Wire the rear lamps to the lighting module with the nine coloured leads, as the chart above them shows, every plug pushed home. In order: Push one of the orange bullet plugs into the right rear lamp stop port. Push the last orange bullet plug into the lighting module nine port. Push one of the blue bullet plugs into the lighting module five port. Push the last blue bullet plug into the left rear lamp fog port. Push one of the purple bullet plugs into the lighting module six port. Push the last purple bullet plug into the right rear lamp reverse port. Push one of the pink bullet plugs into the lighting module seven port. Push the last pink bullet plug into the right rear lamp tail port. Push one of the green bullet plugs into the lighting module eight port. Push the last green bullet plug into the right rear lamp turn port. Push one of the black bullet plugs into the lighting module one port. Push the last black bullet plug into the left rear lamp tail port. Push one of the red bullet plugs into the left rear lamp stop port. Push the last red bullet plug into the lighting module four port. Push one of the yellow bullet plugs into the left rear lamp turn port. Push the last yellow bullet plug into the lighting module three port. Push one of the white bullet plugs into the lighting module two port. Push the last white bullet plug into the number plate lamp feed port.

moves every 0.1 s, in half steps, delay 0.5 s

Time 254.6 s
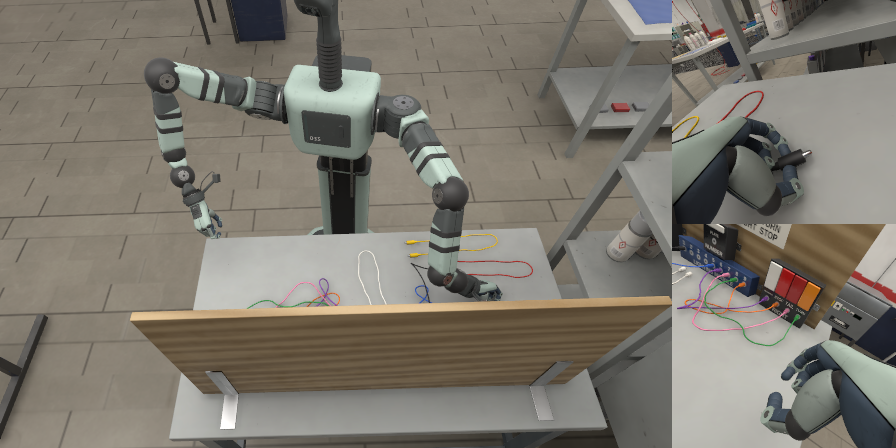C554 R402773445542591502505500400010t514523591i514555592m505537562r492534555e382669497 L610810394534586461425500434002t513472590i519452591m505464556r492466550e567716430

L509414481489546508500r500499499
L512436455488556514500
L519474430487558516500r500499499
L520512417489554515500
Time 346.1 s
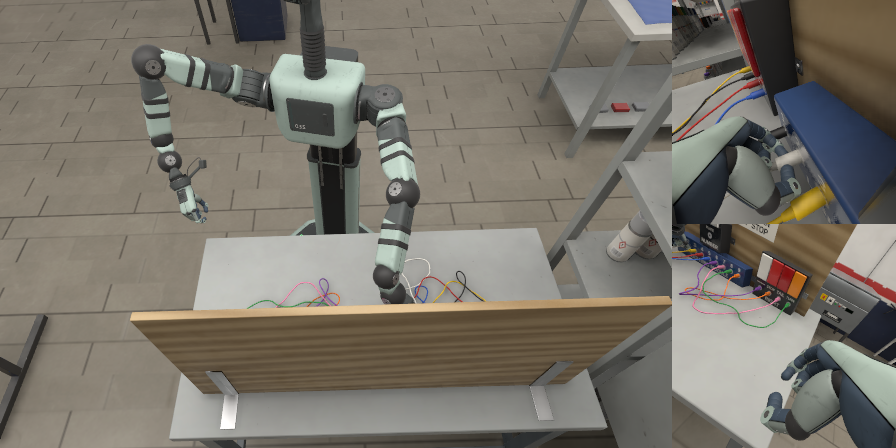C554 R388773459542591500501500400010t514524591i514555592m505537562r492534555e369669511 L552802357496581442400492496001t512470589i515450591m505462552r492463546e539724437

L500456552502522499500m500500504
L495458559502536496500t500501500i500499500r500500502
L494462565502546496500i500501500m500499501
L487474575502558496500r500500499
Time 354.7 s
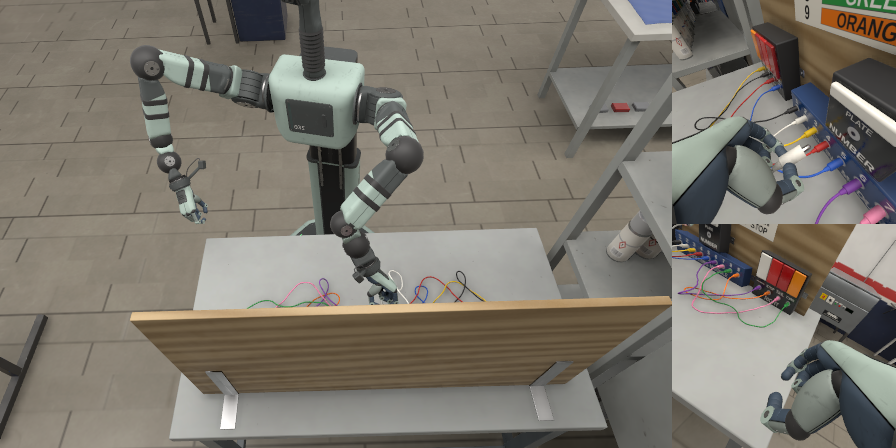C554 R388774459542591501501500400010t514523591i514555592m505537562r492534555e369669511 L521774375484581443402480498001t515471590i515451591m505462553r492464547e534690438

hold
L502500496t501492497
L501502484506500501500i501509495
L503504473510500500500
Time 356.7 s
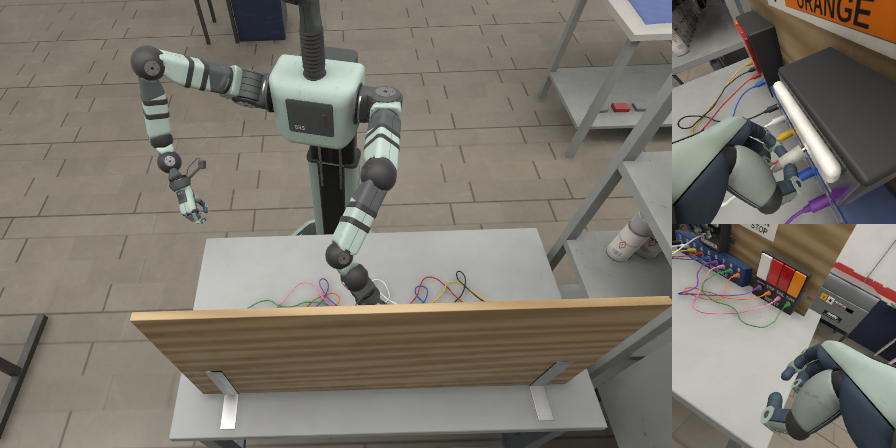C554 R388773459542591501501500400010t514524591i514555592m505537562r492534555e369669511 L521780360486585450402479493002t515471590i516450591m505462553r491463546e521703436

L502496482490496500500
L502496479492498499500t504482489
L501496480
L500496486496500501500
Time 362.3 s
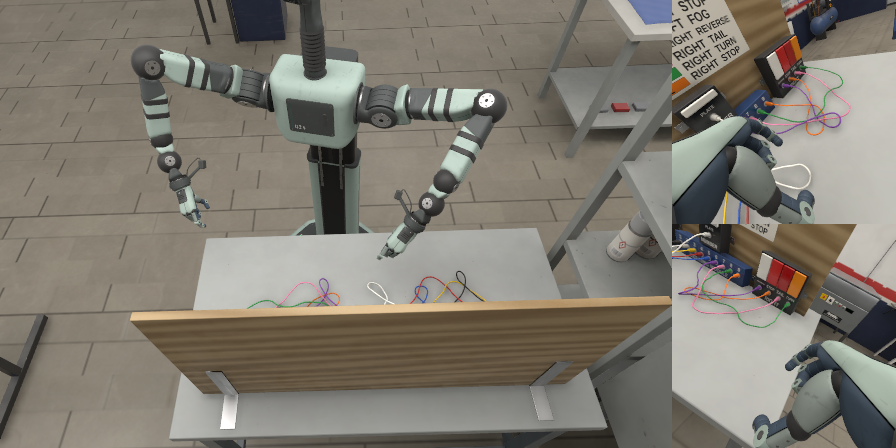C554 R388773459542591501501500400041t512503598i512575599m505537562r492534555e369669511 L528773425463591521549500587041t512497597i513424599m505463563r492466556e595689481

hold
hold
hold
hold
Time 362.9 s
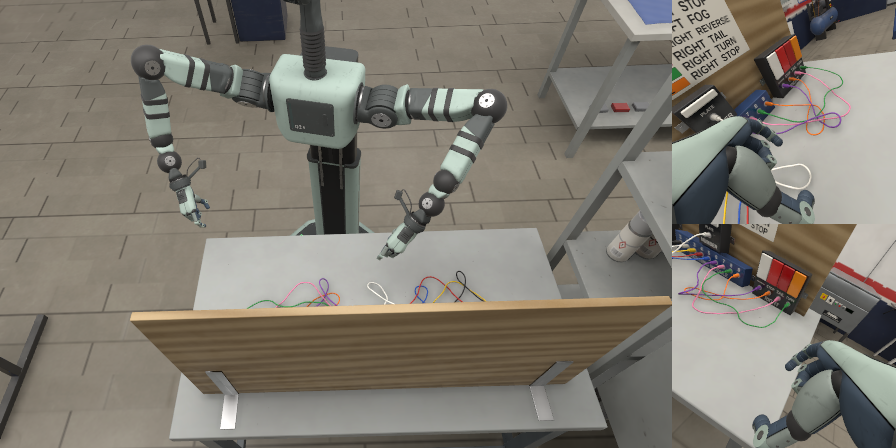C554 R388773459542591501501500400041t512503598i512575599m505537562r492534555e369669511 L528773425463591521549500587041t512497597i513424599m505463563r492466556e595689481

done
